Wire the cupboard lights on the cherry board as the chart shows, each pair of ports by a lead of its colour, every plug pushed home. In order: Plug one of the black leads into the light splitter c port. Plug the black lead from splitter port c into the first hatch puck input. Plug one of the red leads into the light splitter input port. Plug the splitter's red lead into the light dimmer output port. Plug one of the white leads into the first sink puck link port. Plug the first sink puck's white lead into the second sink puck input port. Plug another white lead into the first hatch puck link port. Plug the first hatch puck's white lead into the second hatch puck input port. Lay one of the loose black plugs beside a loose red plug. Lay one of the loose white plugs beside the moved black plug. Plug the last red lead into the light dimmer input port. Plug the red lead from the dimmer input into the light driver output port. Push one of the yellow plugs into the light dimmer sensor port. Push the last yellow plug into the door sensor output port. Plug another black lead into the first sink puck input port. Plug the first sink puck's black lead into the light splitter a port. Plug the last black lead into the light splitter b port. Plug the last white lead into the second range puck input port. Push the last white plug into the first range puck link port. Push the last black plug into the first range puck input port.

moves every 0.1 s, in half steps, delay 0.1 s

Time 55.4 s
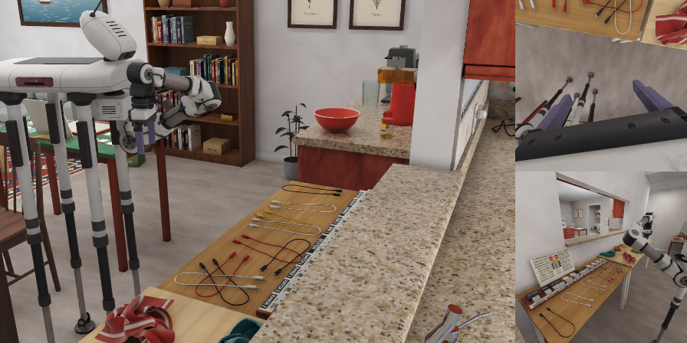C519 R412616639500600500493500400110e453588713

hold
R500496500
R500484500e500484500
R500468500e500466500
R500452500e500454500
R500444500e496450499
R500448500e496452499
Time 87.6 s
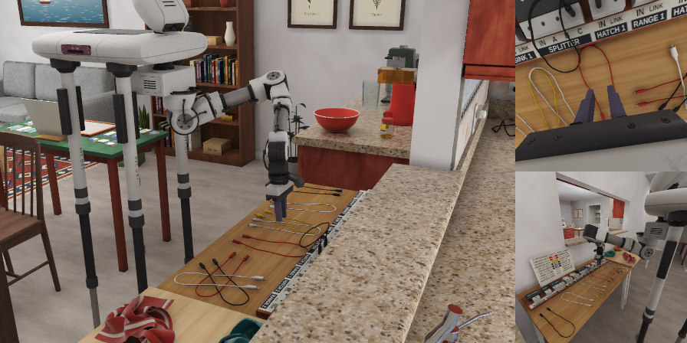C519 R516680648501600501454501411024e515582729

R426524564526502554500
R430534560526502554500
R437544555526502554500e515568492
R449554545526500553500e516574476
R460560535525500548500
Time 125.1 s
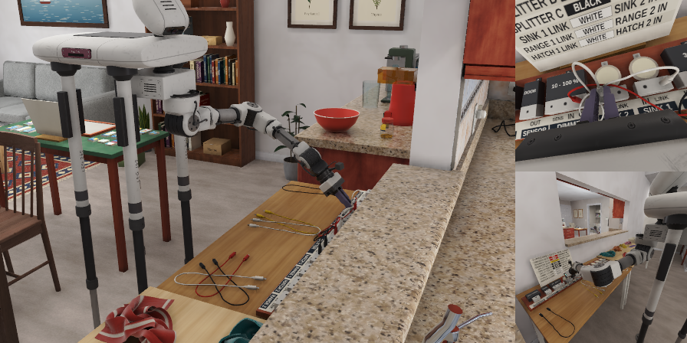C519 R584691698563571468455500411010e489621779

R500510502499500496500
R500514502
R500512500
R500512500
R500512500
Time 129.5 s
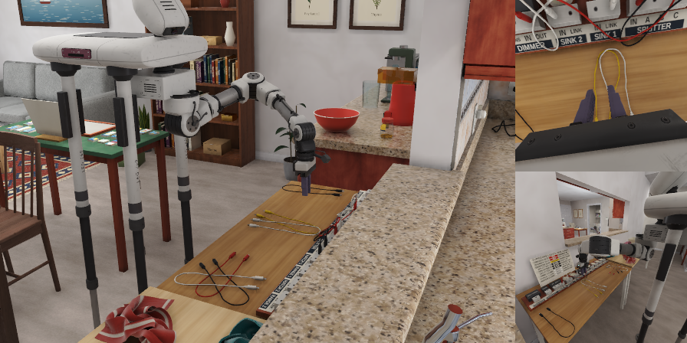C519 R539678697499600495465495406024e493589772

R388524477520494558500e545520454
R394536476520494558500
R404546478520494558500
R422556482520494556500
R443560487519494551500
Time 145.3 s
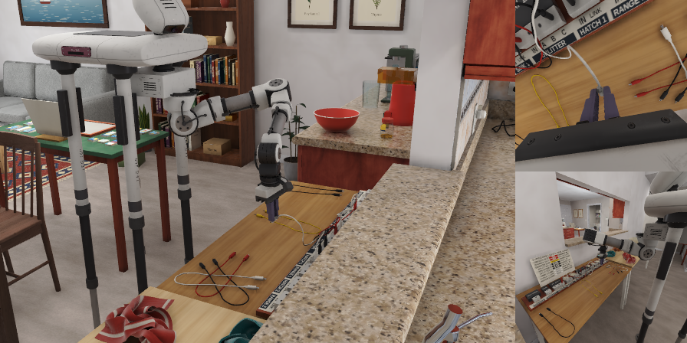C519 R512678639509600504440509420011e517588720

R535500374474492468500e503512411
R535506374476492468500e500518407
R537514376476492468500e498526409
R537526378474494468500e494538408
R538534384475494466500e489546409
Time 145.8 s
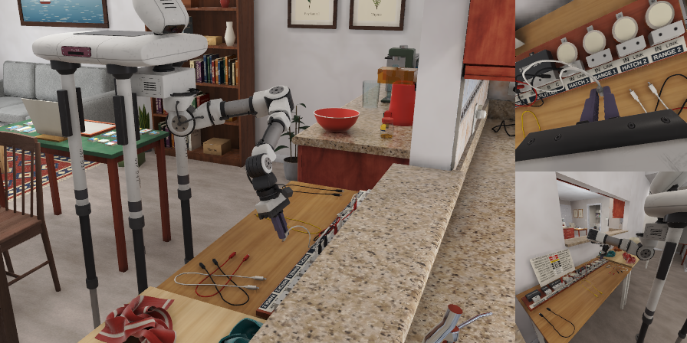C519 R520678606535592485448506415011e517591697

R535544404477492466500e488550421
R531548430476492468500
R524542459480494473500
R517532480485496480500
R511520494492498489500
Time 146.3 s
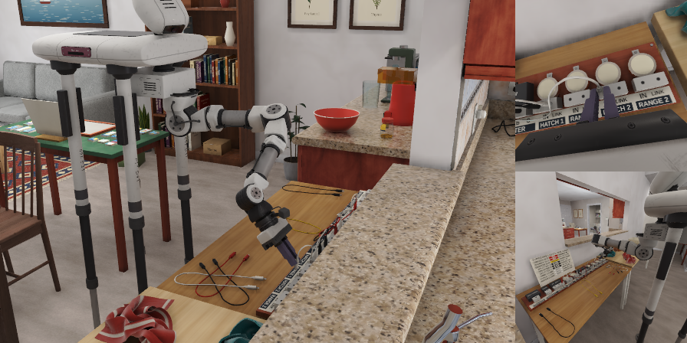C519 R527688584559575471454501411011e514603680

R506512499
R502506502500500498500
R502504502
hold
hold
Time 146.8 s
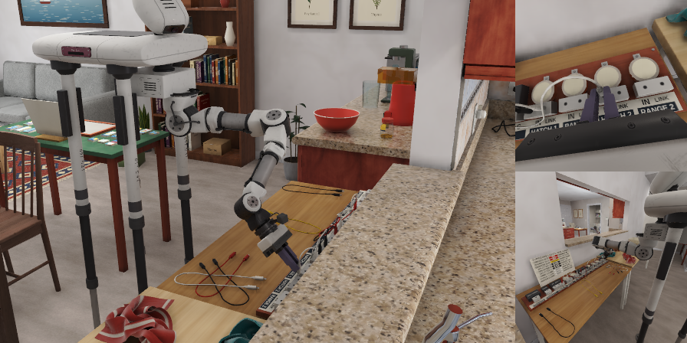C519 R528691583563571468455500411011e514607679

hold
R498506500
R498510502498500498500
R498514502
R500514502e499506496
R500512500e497504491
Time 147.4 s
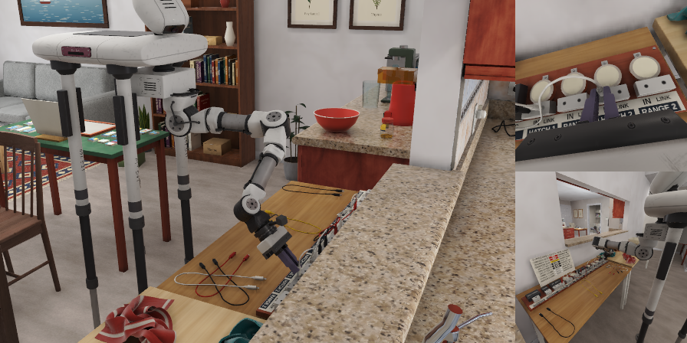C519 R528693584564570468455500411011e514608678

R500512498
R500514500
R500518502
R500522502
R500524500
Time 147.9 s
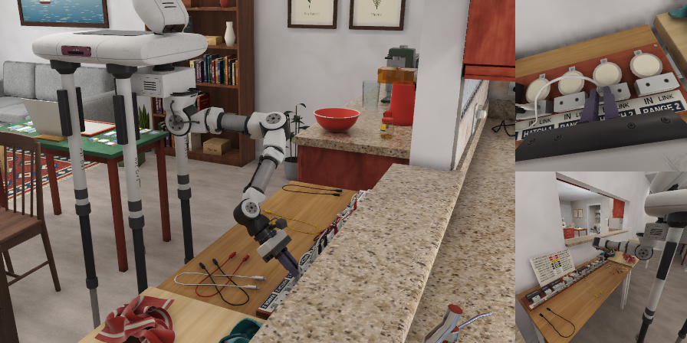C519 R528695584564570468455500411011e514610678

R500524500
R500526500
R500518502
hold
hold
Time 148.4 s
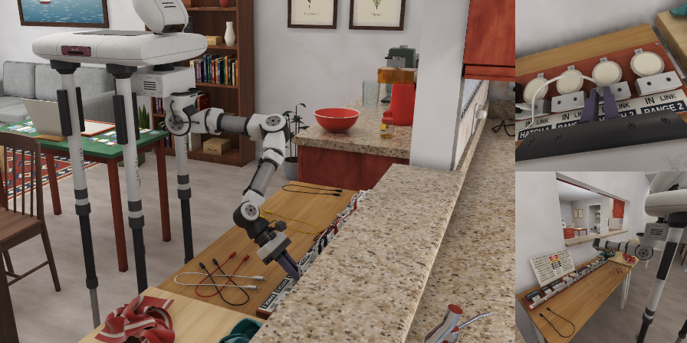C519 R528697583565569467455500411011e514611677

R500508502
R500498502e500488498
hold
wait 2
R500500500500500500500
hold
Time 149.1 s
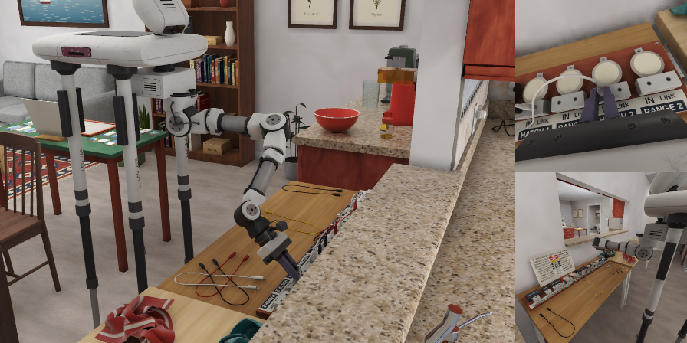C519 R528697583564570468455500411011e514610677

hold
hold
R500500500500500500513
hold
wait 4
R493486505
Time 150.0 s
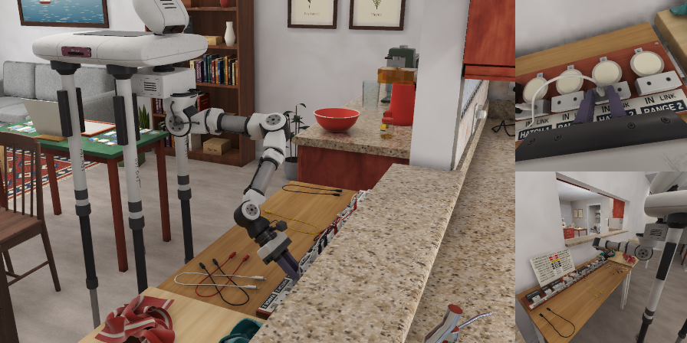C519 R528697583564570468455499411024e514610677

R484472510502500500500
R469456516507502507500
R456452522516506515500e500448510
R441450528526512526500e500438514
R428456536537518536500e498442514
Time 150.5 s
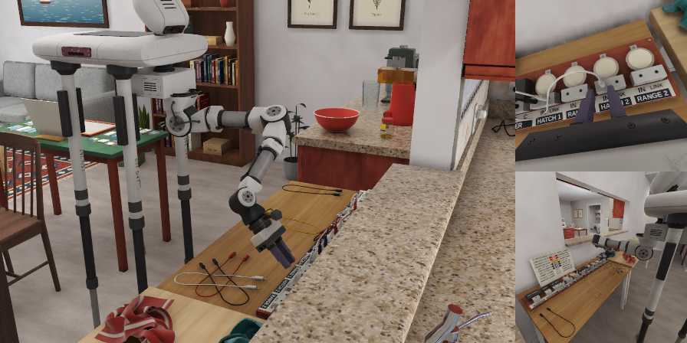C519 R523689586560574470453502412024e514604680

R419464540544522541500e497454510
R413474543546522543500e496472501
R408482545546520543500e495490491
R408488547544520543500e496506485
R408498549544522543500e495514479
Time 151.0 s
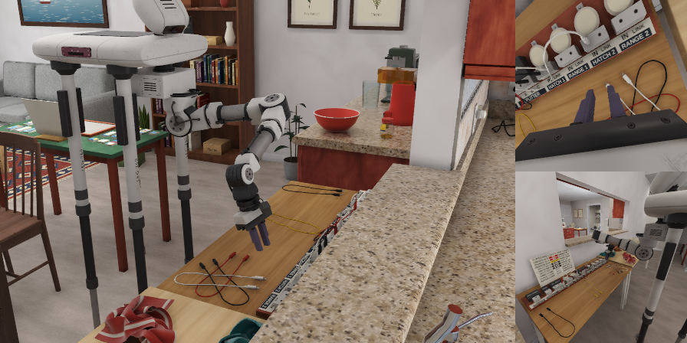C519 R501680598525597497435515426024e513594681

R408506549546522545500e494524473
R408514549546520545500
R410524547546520543500
R417534544546522543500
R425544541544522543500e479570448
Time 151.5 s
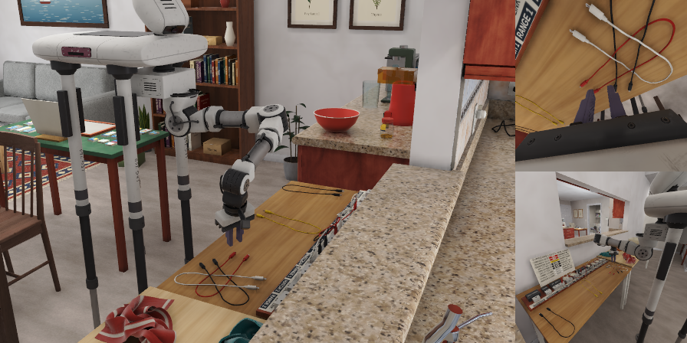C519 R478683611492594533417513445024e512601674

R440556535542520541500e475574452
R455562528537518536500e471576453
R475552517528512527500
R489536508518508517500
R495520503509504507500
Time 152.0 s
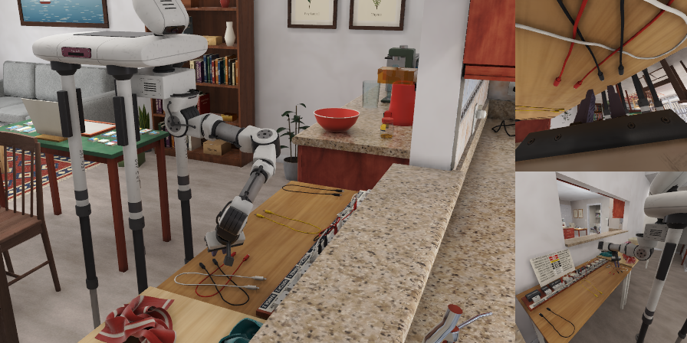C519 R467695618475574562408502460024e505620662

R500510502504502503500
hold
hold
hold
R494514511
R491526523500498500500
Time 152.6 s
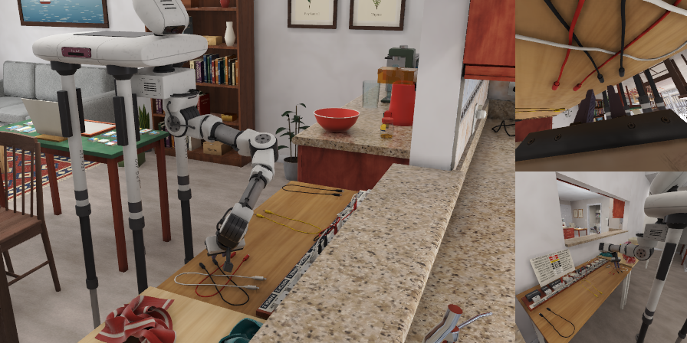C519 R467698618473571566408500462024e504623661

R487534530
R488532528500498500500
R489532523500498500500
R493528517e503508509
R497520510500498500500
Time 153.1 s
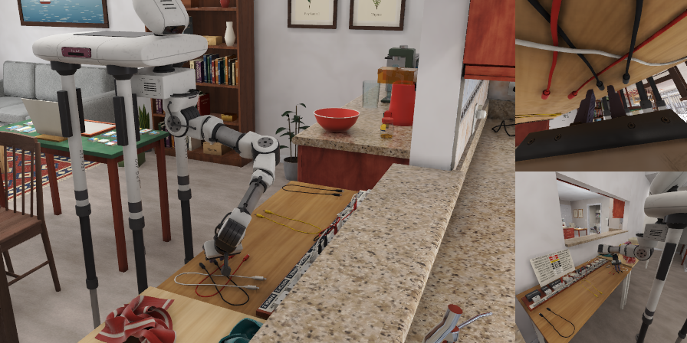C519 R464705624472571565408500461024e505627665

R500512502
R500506500
hold
hold
R500504500500500500476
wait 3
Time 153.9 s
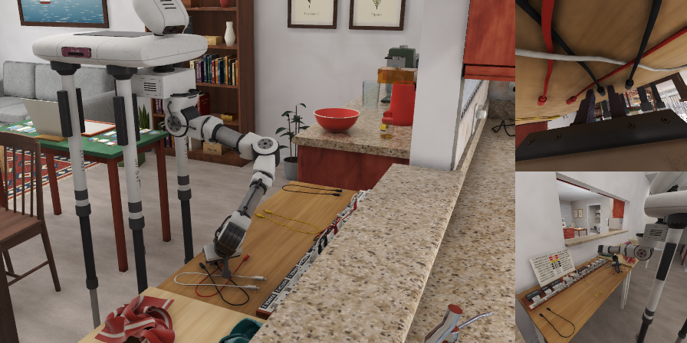C519 R463708626472570565408500460024e505628665

hold
hold
hold
hold
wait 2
R502492502
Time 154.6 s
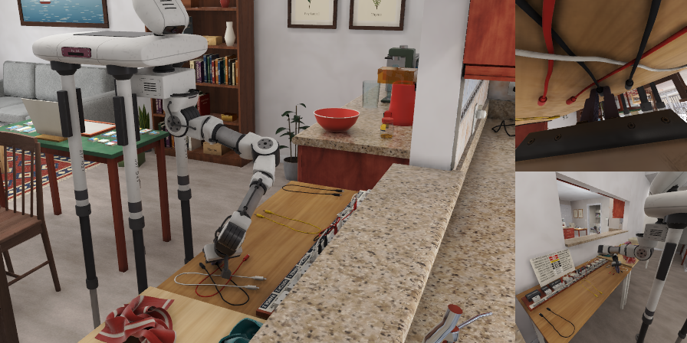C519 R463708625472570565408500460011e505628665

R503478505
R510456514500512500500
R518442525500524500500
R536436544502532500500e518440517
R549442562502532500500e521418523
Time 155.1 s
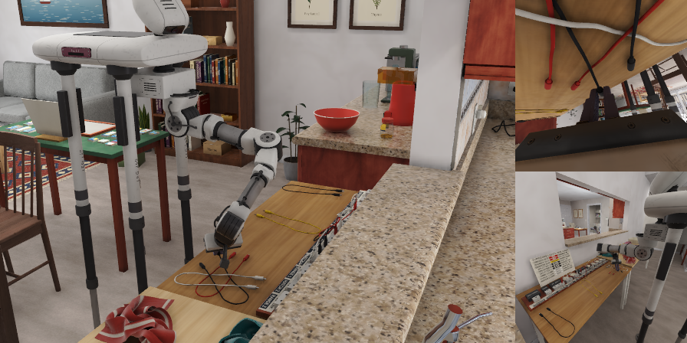C519 R465701628477571567406500467010e507623667

R561460576504532501500e523422536
R564482582504532501500e523452548
R564510582504532501500e521476550
R561534576502532498500
R550552558502532498500
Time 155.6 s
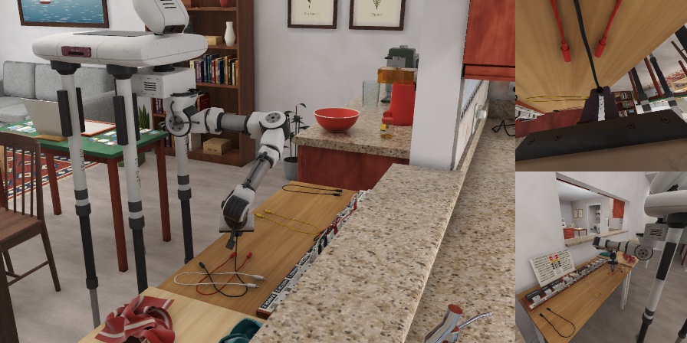C519 R480693646496569572400500495010e513609677

R535558538502532500500
R519552519502528500500
R511540508500522500500
R504526503500514500500
R502516500
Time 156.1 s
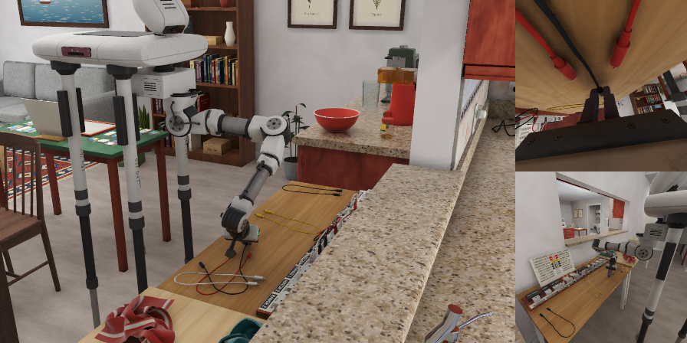C519 R489706655515568571402500521010e514613679

hold
R500502500
hold
hold
hold
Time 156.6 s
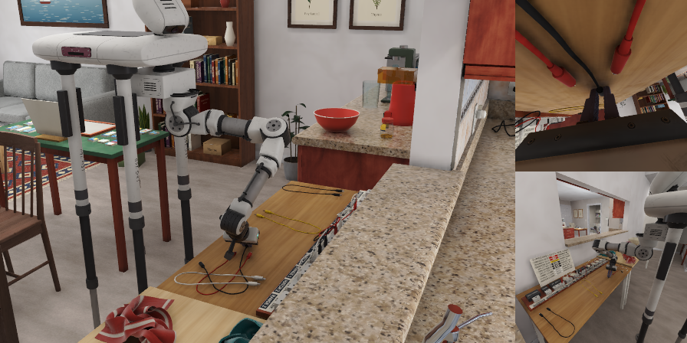C519 R489708655516568571402500522010e514614678

R500500500500500500513
hold
hold
hold
hold
hold
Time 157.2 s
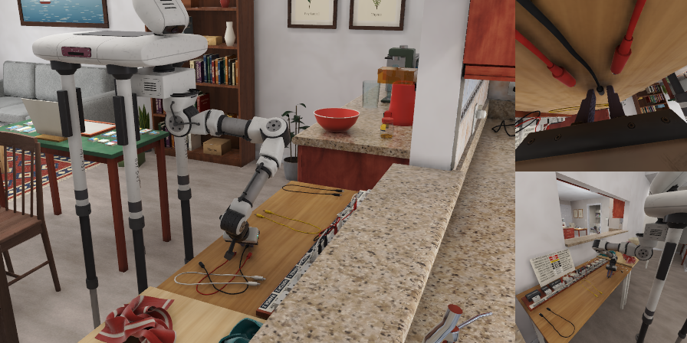C519 R489708655516568571402500522024e514614678

hold
hold
hold
hold
hold
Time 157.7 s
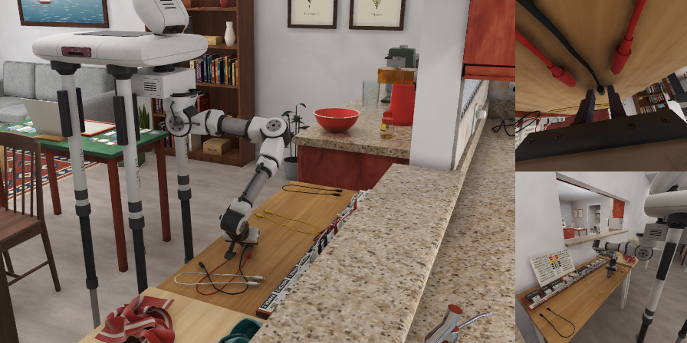C519 R489708655516568571402500522023e514614678

hold
R497488491e497488491
R496476483
R498460471498508500500
R499452464500520500500
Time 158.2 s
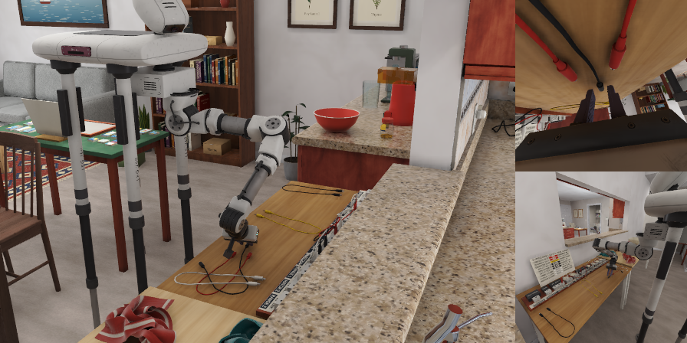C519 R488705653516568571403500522023e513612677

R503448456500540500500
R504452448500554500500e480456459
R506456444500560500500e475454454
R507460438500560502500e474458458
R508462434500560502500e475460464
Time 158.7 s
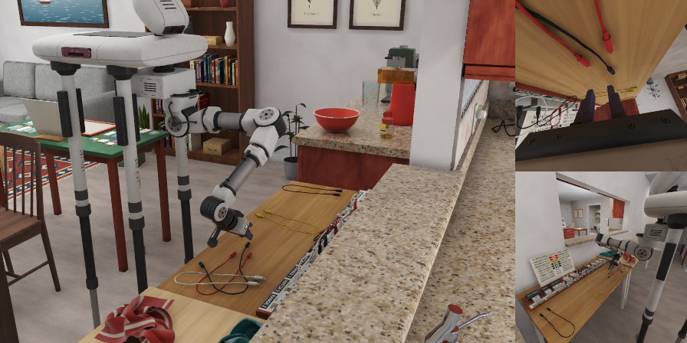C519 R489692641542569559419500559023e509603668

R506470432500562502500e476466468
R505474428500562500500e478466472
R505480424498562500500e479468477
R506488422498560500500e483476481
R506498422500560502500e486478486
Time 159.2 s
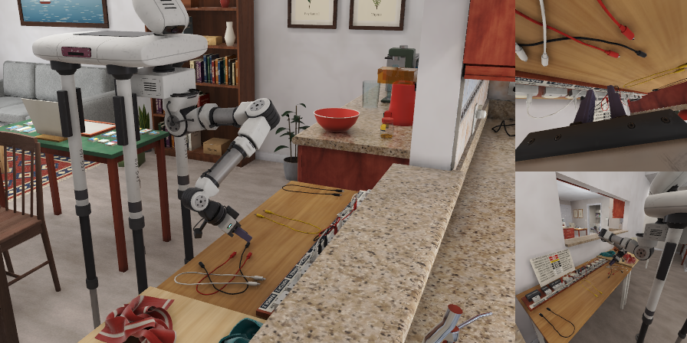C519 R490686622566570529461499592023e503594661

R503512424500562502500e486484486
R503524428498562502500
R501540439498558500500
R501550454498554500500
R500548472500542502500e511528508
